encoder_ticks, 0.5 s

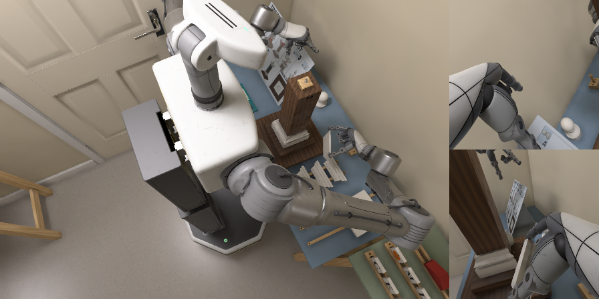R joints 59 43 -110 76 2 39 101, 498 -63 860, -60 41 -69, 51 86 7, 69, tips 9 -7 133, 18 107 135, 7 49 68, -11 46 60. L joints 10 76 -45 122 13 -16 50, 541 302 992, 31 -21 -93, -76 53 -37, 71, tips 9 10 133, 17 -108 136, 7 -47 80, -11 -44 71. Torso joints 852. Base. Camera -9 -349 1997, 8 36 -93, 92 -39 -8
2723,2534,796,2916,2068,2496,3200,69,9,-7,133,18,107,135,7,49,68,-11,46,60,2156,2909,1539,3438,2193,1869,2619,71,9,10,133,17,-108,136,7,-47,80,-11,-44,71,852,0,0,2048

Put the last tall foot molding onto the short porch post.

2852,2247,681,2655,2033,2675,3276,54,8,9,135,17,94,137,7,49,68,-11,46,61,2154,2909,1541,3440,2192,1868,2619,72,8,10,133,17,-112,134,7,-47,79,-11,-43,71,852,0,0,2048
